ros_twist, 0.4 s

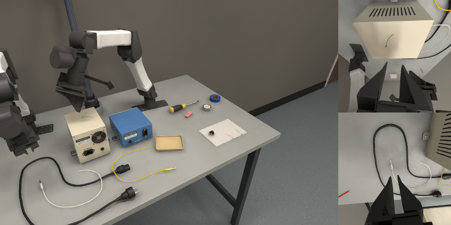R 390 -236 149, 3 6 -100, -28 96 5, 15. L 287 -52 214, 3 -46 -89, 99 -8 8, 34. Camera 1094 -17 680, -77 32 -56, 39 92 0

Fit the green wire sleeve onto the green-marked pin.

right_twist: {linear: {x: -0.041, y: 0.118, z: 0.052}, angular: {x: 0.08, y: -0.14, z: 0.67}}
right_gripper: {position: 0.015}
left_twist: {linear: {x: 0.110, y: 0.117, z: -0.011}, angular: {x: 0.12, y: 0.12, z: 0.67}}
left_gripper: {position: 0.034}
